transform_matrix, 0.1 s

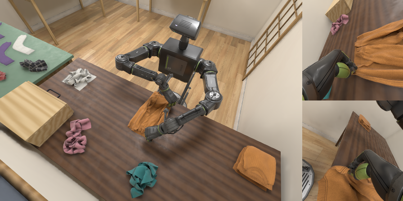R 340 94 47, 0 3 -100, 22 98 3, 0, tips 15 37 125, 22 49 125, 7 50 125, -13 47 122, -27 49 110. L 626 84 42, -2 4 -100, -48 87 5, 0, tips 13 -45 123, 21 -46 124, 4 -51 126, -12 -47 122, -27 -49 110. Base. Camera 910 191 886, -51 -23 -83, -48 88 5
right matrix: -0.976 0.218 -0.004 0.340 0.217 0.976 0.029 0.094 0.010 0.027 -1.000 0.047; gripper: 0.000; thumb: 0.015 0.037 0.125; index: 0.022 0.049 0.125; middle: 0.007 0.050 0.125; ring: -0.013 0.047 0.122; little: -0.027 0.049 0.110
left matrix: -0.875 -0.484 -0.024 0.626 -0.484 0.874 0.042 0.084 0.000 0.048 -0.999 0.042; gripper: 0.000; thumb: 0.013 -0.045 0.123; index: 0.021 -0.046 0.124; middle: 0.004 -0.051 0.126; ring: -0.012 -0.047 0.122; little: -0.027 -0.049 0.110
base: 0.000 0.000 0.000

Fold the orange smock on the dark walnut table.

right matrix: -0.976 0.217 0.003 0.340 0.217 0.975 0.044 0.092 0.007 0.044 -0.999 0.048; thumb: 0.021 0.080 0.100; index: 0.018 0.025 0.112; middle: 0.005 0.039 0.118; ring: -0.013 0.048 0.122
left matrix: -0.877 -0.480 -0.026 0.627 -0.480 0.876 0.048 0.082 0.000 0.054 -0.999 0.043; thumb: 0.021 -0.082 0.100; index: 0.018 -0.025 0.112; middle: 0.005 -0.036 0.119
